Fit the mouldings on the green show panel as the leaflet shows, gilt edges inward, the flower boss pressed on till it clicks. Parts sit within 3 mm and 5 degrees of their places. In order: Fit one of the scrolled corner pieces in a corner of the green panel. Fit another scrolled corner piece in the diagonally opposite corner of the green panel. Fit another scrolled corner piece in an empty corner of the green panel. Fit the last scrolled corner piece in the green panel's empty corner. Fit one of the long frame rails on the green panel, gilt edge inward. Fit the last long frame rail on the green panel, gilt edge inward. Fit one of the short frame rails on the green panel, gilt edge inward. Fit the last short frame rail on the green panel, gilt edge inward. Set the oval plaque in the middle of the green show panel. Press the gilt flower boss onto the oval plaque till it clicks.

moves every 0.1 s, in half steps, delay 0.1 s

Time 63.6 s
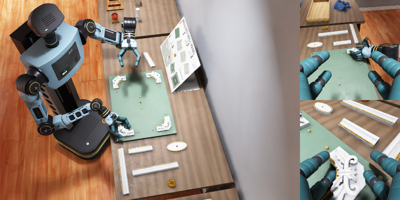C558 R465859416569554451442500418062t519461631i519539631m481530631r481470631e356842417 L475785481500553415400500500063t519540631i519461631m481461631r481539631e458823560

R498506499
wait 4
Rm500498500r500502500
Rm500501500r500501500
Rt500498500i500502500m500502500r500498500
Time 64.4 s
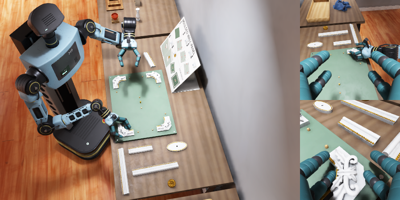C558 R465860416569554451442500418063t519461631i519539631m481532631r481468632e356842417 L475785481500553415400500500063t519540631i519461631m481461631r481539631e458823560

Rm500502500r500498500
R498492499t500499500i500499500e506496494
R498482499t500501500i500499500e506496492
R497468501m500501500e511496492
R498458499e512496495
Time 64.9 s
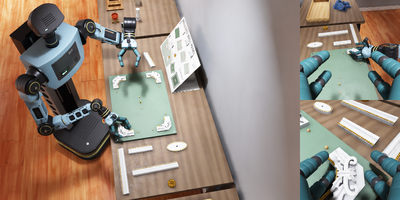C558 R465858416569554451442500418063t519460631i519540631m481533631r481467632e356842416 L475785481500553415400500500063t519540631i519461631m481461631r481539631e458823560

R498452495500504500500m500507500r500494500e516496495
R500450484500508500500
R499458463500516500500
R502468442500524500500
